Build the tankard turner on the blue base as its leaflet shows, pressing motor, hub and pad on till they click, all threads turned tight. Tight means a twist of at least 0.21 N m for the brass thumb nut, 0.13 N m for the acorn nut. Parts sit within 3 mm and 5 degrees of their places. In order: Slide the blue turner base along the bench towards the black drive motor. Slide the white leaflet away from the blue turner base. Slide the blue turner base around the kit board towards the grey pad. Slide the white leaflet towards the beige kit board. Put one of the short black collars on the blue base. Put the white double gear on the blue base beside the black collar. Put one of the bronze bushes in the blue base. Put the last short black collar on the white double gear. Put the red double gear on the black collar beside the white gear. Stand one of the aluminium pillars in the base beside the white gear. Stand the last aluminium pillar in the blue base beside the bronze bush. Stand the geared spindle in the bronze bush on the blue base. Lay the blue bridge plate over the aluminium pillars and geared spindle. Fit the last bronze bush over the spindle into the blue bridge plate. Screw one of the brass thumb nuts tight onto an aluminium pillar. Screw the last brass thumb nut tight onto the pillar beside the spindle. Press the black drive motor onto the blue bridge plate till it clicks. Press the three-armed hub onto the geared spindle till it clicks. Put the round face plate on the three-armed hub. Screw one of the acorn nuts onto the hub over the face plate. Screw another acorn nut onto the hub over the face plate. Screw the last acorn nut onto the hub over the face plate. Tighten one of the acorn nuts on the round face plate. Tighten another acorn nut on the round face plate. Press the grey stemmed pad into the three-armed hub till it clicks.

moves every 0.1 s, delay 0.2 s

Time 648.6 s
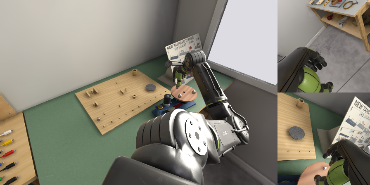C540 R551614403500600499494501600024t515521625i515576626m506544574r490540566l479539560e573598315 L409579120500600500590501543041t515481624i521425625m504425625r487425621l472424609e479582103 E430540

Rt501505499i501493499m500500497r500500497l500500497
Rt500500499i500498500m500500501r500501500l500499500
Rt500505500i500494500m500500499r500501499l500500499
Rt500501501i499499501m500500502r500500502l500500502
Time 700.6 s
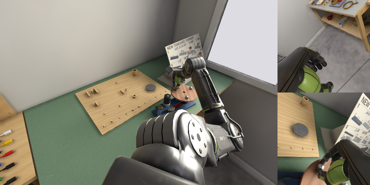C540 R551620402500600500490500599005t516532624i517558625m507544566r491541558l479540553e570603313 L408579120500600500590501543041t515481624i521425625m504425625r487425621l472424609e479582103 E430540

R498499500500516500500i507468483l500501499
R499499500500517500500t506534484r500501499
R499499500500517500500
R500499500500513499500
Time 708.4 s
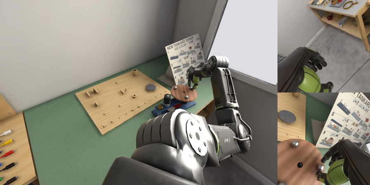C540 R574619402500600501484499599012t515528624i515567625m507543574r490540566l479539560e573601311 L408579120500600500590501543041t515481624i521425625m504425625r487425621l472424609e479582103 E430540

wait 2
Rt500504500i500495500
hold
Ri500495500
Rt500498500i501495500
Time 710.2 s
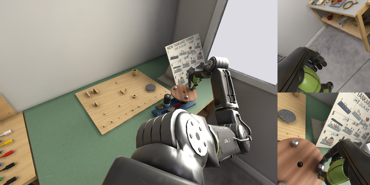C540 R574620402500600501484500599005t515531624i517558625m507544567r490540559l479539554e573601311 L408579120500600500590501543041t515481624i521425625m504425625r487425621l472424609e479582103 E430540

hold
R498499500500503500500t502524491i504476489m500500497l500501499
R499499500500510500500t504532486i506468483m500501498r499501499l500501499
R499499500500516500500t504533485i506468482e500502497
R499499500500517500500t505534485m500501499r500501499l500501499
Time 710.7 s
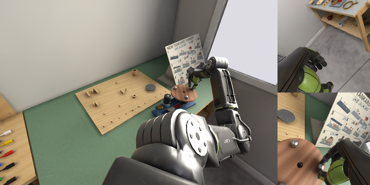C540 R574620402500600500491500600004t515531624i516557625m507544564r490541557l479540552e573601310 L408579120500600500590501543041t515481624i521425625m504425625r487425621l472424609e479582103 E430540

R499498500500517500500r500501499l500501499
R499499500500517500500
R499499500500513499500
Rt510534485r500501500
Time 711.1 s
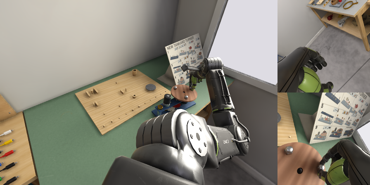C540 R574620402500600500516500599004t511532624i517556625m507545563r490542556l478542551e572603310 L408579120500600500590501543041t515481624i521425625m504425625r487425621l472424609e479582103 E430540

R499498501500501500500
R499499501
hold
R499499500500503500500t512534484i506469483
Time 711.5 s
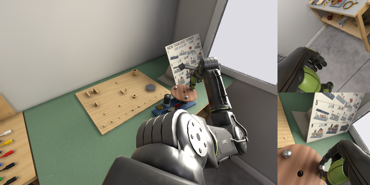C540 R574620402500600500522500598004t510532624i517556625m507545563r490543556l478542551e572603311 L408579120500600500590501543041t515481624i521425625m504425625r487425621l472424609e479582103 E430540

R499499500500507500500
R498499500500509500500
R499499500500510500500
R499499501500508500500
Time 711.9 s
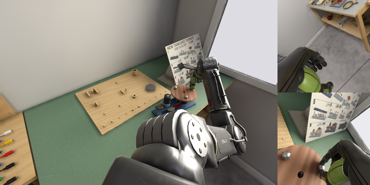C540 R574620402500600500530500595004t510532623i517556625m507545563r490543556l478542551e571603311 L408579120500600500590501543041t515481624i521425625m504425625r487425621l472424609e479582103 E430540

Rt514535484i506470484
R499499501500501499500
hold
Rt515535483i506472484
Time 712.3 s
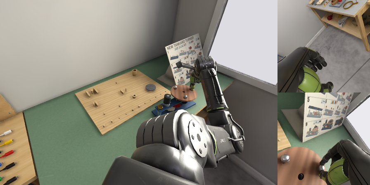C540 R574619402500600500537500593003t510532624i517555624m507545563r490543556l478542551e570604312 L408579120500600500590500543041t515481624i521425625m504425625r487425621l472424609e479582103 E430540

R498501500500503500500
R499501500500507500500
R499501500500510500500
R498501501500511500500
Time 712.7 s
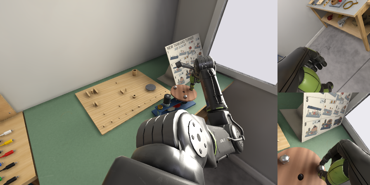C540 R574619402501600500541500591003t511532623i516555624m507545563r490543556l478542551e570604312 L408579120500600500590501543041t515481624i521425625m504425625r487425621l472424609e479582104 E430540

R498501501500508500500
Rt516535482i506473485
hold
hold
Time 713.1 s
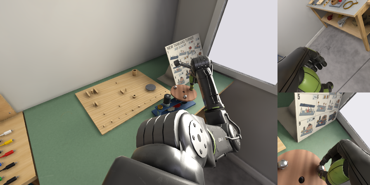C540 R574619402501600500550499586003t510532623i517555624m507545563r490543556l478542551e569604314 L408579120500600500590500543041t515481624i521425625m504425625r487425621l472424609e479582104 E430540

R498501501499496500500t517529487i504479490m500500499r500500499
R498501501499491500500t516522492i503485494
R499501501500488500500t514518494i502488495
R500502501500487500500t502510498i501490497
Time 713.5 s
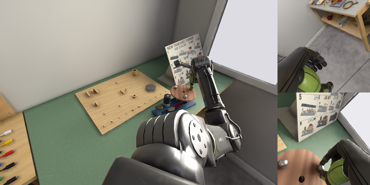C540 R574619402501600500544500590000t520537622i517553624m507545563r490543556l478542551e570604313 L408579120500600500590500543041t515481624i521425625m504425625r487425621l472424609e479582104 E430540

R500500501500487500500t492502500i500494498
R500499500500487500500t491496504i499503503m499499512r500497510l501497509
R500499499500492500500t493498502i500502502
Rt495500502i500500502r500498509
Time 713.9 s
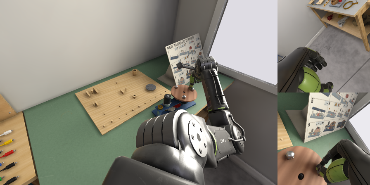C541 R574620402501600500526500597000t520540623i517551624m507544564r490542557l478541552e571603311 L408579120500600500590501543041t515481624i521425625m504425625r487425621l472424609e479582103 E430540

R499499500t498504500i501497500
Ri500497500
Rt499501499i500498499
R499500500500499500500t499496500i499502500
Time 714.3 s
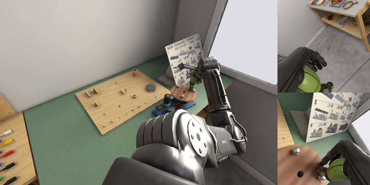C540 R574620402501600500524500597000t516540625i517553626m506544574r490540566l479539560e571603311 L408579120500600500590501543041t515481624i521425625m504425625r487425621l472424609e479582103 E430540

R499499500500498500500t500490500i499511501
R499499500500498500500t500487500i498520501
R499499500500498500500t500487500i499517500
Rt499490500i499510498
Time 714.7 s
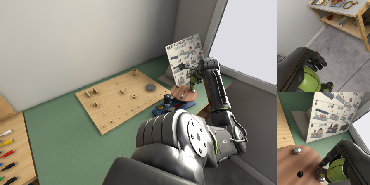C540 R574620402500600500522500598004t516532625i516559627m506544574r490540566l479539560e572603311 L408579120500600500590501543041t515481624i521425625m504425625r487425621l472424609e479582103 E430540

R499498500t499492499i500505498
R499495500i499502499
R499491500i500501500
R499488500t499499500
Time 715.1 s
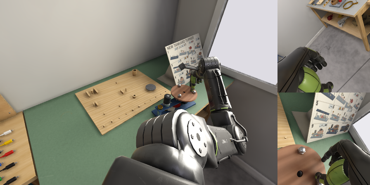C540 R574619402500600500521500598019t515523624i515569625m506544574r490540566l479539560e572603311 L408579120500600500590501543041t515481624i521425625m504425625r487425621l472424609e479582103 E430540

R499486500t500502501
R499487500t500503501
R498491500
R499495500t500502500
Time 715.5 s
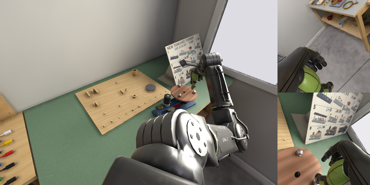C540 R574614402500600500521500598019t515523624i515569625m506544574r490540566l479539560e573601312 L408579120500600500590501543041t515481624i521425625m504425625r487425621l472424609e479582103 E430540

hold
hold
hold
R493499496500495500500t500503500i500498500
R487499491500489500500t500507499i500494499m500500497r500500498l500501498
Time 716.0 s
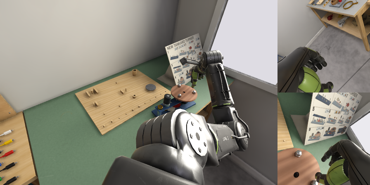C540 R574613402500600500521500598017t515524624i516569625m506544574r490540566l479539560e573600313 L408579120500600500590501543041t515481624i521425625m504425625r487425621l472424609e479582103 E430540

R481500486500485500500t500502500i500498500m500499500r500501500l500501500
R477500483500482500500t500499500i499500500m500500501
R475500482500480500500m500500502r500500501l500500501
R475499482500479500500
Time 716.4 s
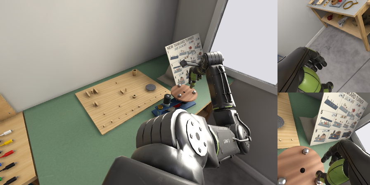C540 R568613398501600500504500600011t515529624i516566625m506543573r490540565l479539559e573602308 L408579120500600500590501543041t515481624i521425625m504425625r487425621l472424609e479582103 E430540

R475499482499479500500
R477500483499480501500
R482500487499485501500
R487499491500490500500
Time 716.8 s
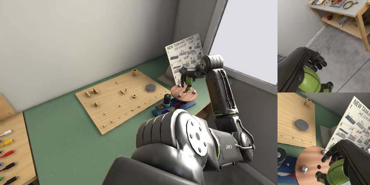C540 R558613390501600500473500596014t515526624i515568625m506543574r490540566l479539560e574604304 L408579120500600500590501543041t515481624i521425625m504425625r487425621l472424609e479582103 E430540

R493499496500494500500
R497500499
hold
hold
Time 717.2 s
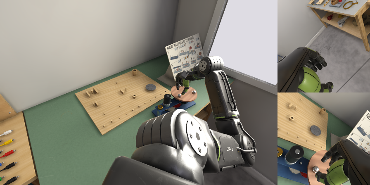C540 R553613386500600501460500592014t515526624i515568625m506543574r490540566l479539560e574604303 L408579120500600500590500543041t515481624i521425625m504425625r487425621l472424609e479582103 E430540

hold
R499499500500495500500
R499500500500490500500
R499500501500486500500
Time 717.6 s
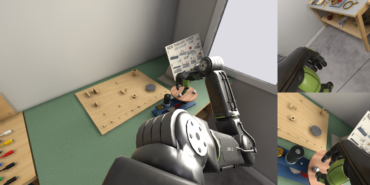C540 R553613386500600500457500590014t515526624i515568625m506543574r490540566l479539560e574604304 L408579120500600500590500543041t515481624i521425625m504425625r487425621l472424609e479582103 E430540

R499500501499483500500
R499500500499482500500
R499500500500481500500
R499500500500481500500
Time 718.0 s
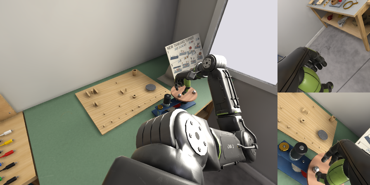C540 R553613386500600500437500578014t515526624i515568625m506543574r490540566l479539560e575601306 L408579120500600500590500543041t515481624i521425625m504425625r487425621l472424609e479582103 E430540

R500499501500482500500
R500499501500482500500
R499500500500482500500
R499500500500482500500
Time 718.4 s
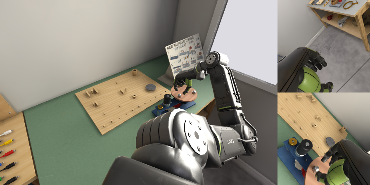C540 R554613386500600500418500557014t515526624i515568625m506543574r490540566l479539560e576598310 L408579120500600500590500543041t515481624i521425625m504425625r487425621l472424609e479582103 E430540

R499500500500482500500
R499500500499482499500
R499500500499482499500
R499500500500485500500
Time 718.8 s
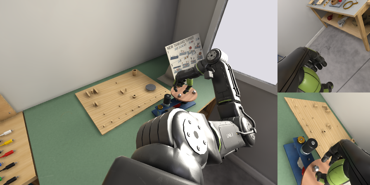C540 R554613386500600500406500533014t515526624i515568625m506543574r490540566l479539560e576594315 L408579120500600500590500543041t515481624i521425625m504425625r487425621l472424609e479582103 E430540

R499500500500489500500
R499499500500494500500
R499499500
hold
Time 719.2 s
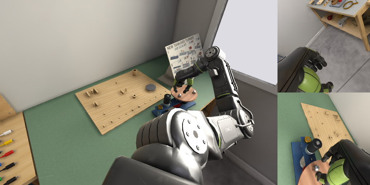C541 R554613386500600500401500516014t515526624i515568625m506543574r490540566l479539560e575592318 L408579120500600500590501543041t515481624i521425625m504425625r487425621l472424609e479582103 E430540

hold
R498505500500498499500t500503500i500497500
R498510500500496499500t501507499i501493499m500500497r500500497l500500497
R498511500499496500500t500503500i500497500m500500499r499500500l500500499
R498509500t500498500i500502500m500500501r500500501l500500501
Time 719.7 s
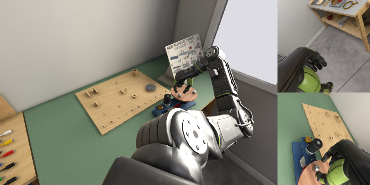C540 R553615386501600500401500514013t515527624i515567625m506543574r490540566l479539560e575592318 L408579120500600500590501543041t515481624i521425625m504425625r487425621l472424609e479582103 E430540

R499507501500499500500m500500502l500500501
R499506500l501500501
hold
hold
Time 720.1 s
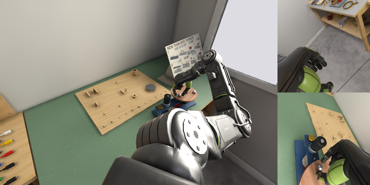C541 R553619386500600499401500511013t515527624i515566625m506543574r490540566l478539559e574593318 L408579120500600500590501543041t515481624i521425625m504425625r487425621l472424609e479582103 E430540

hold
Rt500504500i500496500
hold
Rt500504500i500496500
Rt500499500i500496500
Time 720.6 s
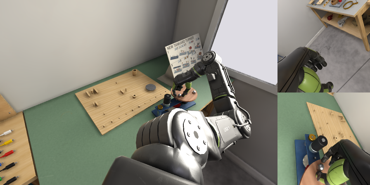C540 R553620386500600499401500511010t515529624i515564625m506543574r490540566l479539560e574593318 L408579120500600500590501543041t515481624i521425625m504425625r487425621l472424609e479582103 E430540

Ri500496500
Ri500496500
Ri501495500
Ri501495500
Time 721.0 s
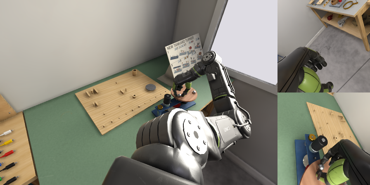C540 R553620386500600499401500511008t515528624i516560625m506543574r490540566l479539560e574593318 L408579120500600500590501543041t515481624i521425625m504425625r487425621l472424609e479582103 E430540

Rt500502500i500498499
R500500500t501509498i501493497m500500498r500500498l500500498
Rt501515496i502487494m500500497r500500497
Rt501517495i503484494l500500497
Rm500500497r500500497
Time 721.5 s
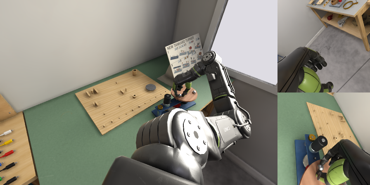C540 R553620386500600499401500511006t515530624i516558625m506544573r490540565l479539559e574593318 L408579120500600500590501543041t515481624i521425625m504425625r487425621l472424609e479582103 E430540

Rm500500497r500500497l501500497
Rm500500497
Rm500500497r500500497l501501498
Rm500500497r500500497l500500498
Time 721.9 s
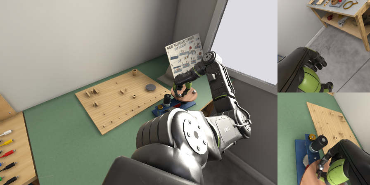C540 R553620386500600499401500511005t515530624i517557625m506544570r491540562l479539556e574593318 L408579120500600500590501543041t515481624i521425625m504425625r487425621l472424609e479582103 E430540

hold
Rm500500497r499501497l500500498
R499499500500503500500t502525491i504476489r499501498
R499499501500510500500t504533486i506469483m500501498l500501499
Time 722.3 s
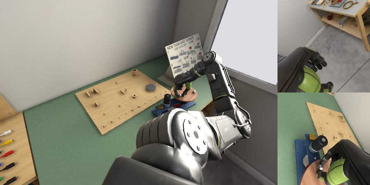C540 R553620386500600499401500511005t515530624i517557625m506544566r491540558l479540553e574593318 L408579120500600500590501543041t515481624i521425625m504425625r487425621l472424609e479582103 E430540

R499499501500516500500t504534485i506469482m500501498r500501499l500501499
R499499500500517499500t505535484i507468482
R499500500500517500500r500501499l500501499
R499499500501517500500r500502499
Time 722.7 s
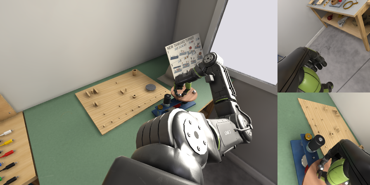C540 R553620386501600499405501530004t513531624i516556625m506545563r490541557l478541552e575596314 L408579120500600500590501543041t515481624i521425625m504425625r487425621l472424609e479582103 E430540

R499499500501513500500
R500500500500507500500
Rt511534484
hold
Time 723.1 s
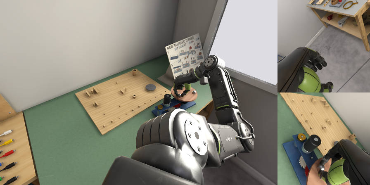C540 R553620386500600500412500547004t510532623i516556625m506545563r490543556l478542551e575599310 L409579120500600500590500543041t515481624i521425625m504425625r487425621l472424609e479582103 E430540

hold
R499500501500504500500t512534485i506469483
R499500501500508500500
R500500501500510500500
R500499500500510500500t514534484
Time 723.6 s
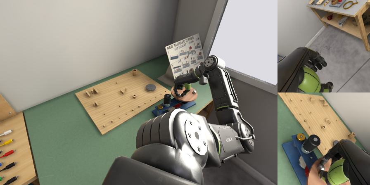C540 R553620386500600499414500551003t510532623i517556625m506545563r490543556l478542551e575600309 L409579120500600500590500543041t515481624i521425625m504425625r487425621l472424609e479582103 E430540

R500500500500507499500
hold
hold
R500500501500504500500
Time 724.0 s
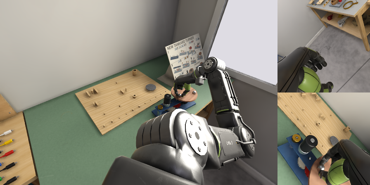C540 R553620386500600499420501560003t509533623i517557625m506545563r490543556l478542551e575601308 L409579120500600500590500543041t515481624i521425625m504425625r487425621l472424609e479582103 E430540

R500500501500509500500t516533484
R500500500500511500500
R500500500500510500500
R499500500500506500500
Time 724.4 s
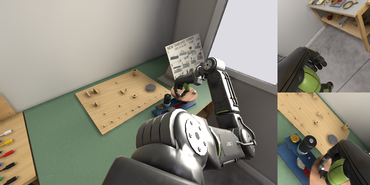C540 R553620386500600499426501567003t510533623i517557625m506545563r490543556l478542551e575602306 L409579120500600500590500543041t515481624i521425625m504425625r487425621l472424609e479582103 E430540

hold
R500500500t517533484
hold
R500500500500502500500
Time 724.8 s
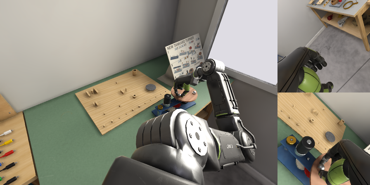C540 R553620386500600499430501572003t510533623i517557625m506545563r490543556l478542551e574603305 L409579120500600500590501543041t515481624i521425625m504425625r487425621l472424609e479582103 E430540

R500500500500505500500
R500500500500508500500t518533484i506469483
R500500500500507500500
hold
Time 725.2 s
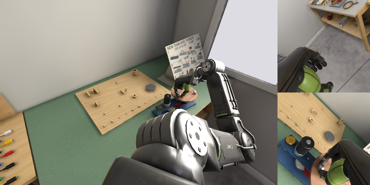C540 R553620386500600500433500575003t511533623i517557625m506545563r490543556l478542551e574603304 L409579120500600500590500543041t515481624i521425625m504425625r487425621l472424609e479582103 E430540

hold
R500500500500496500500t518531485i506472486
R500500500500491500500t516524491i504479491m500500499
R500500500499488500500t513518494i503483493
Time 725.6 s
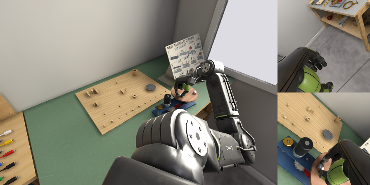C540 R553620386500600500436500577003t512533623i516557625m506545563r490543556l478542551e574603304 L409579120500600500590500543041t515481624i521425625m504425625r487425621l472424609e479582103 E430540

R500501500499487500500t509514496i502485495
R500502500500487499500t497508498i502488496
R499501501500486500500t490499501i500498500
R499500501500488500500i501497499
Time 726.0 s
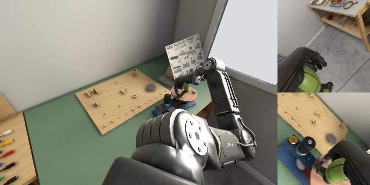C540 R554620386500600499423501564000t526543621i517549623m506545562r490543556l478542551e575601307 L409579120500600500590500543041t515481624i521425625m504425625r487425621l472424609e479582104 E430540

R499499501500492500500t491497503i499502503m500499512r500497510l501497509
hold
Rt494499502i500499501
Rt498503500
